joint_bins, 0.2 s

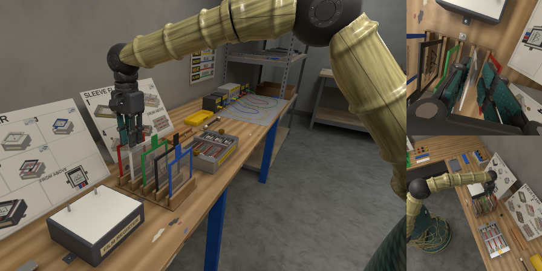R joints 144 -13 13 72 3 -72 93, 830 42 1049, -3 0 -100, 97 24 -3, 23. Torso joints 471. Base. Camera 241 396 1364, 59 -70 -41, -75 -66 6

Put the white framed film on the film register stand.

127 128 128 130 128 130 128 51 128 128 128 128
